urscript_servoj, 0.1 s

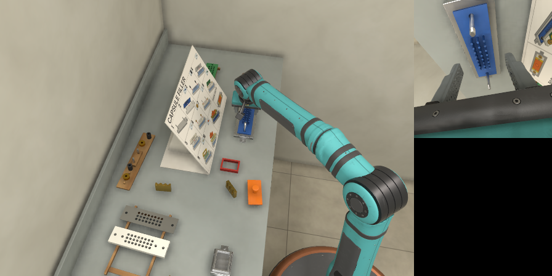R joints 64 4 97 -14 63 44, 327 -648 101, -7 -34 -94, 98 -22 0, 66. Base. Camera 550 377 1185, -4 -64 -77, -100 6 1
servoj([1.1124, 0.0725, 1.7016, -0.2463, 1.0928, 0.7648])
rq_move(101)
set_base([0.000, 0.000, 0.0000])

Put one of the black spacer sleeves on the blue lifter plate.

servoj([1.0284, -0.0100, 1.7677, -0.2558, 1.1201, 0.8028])
set_base([0.000, 0.000, -0.0001])
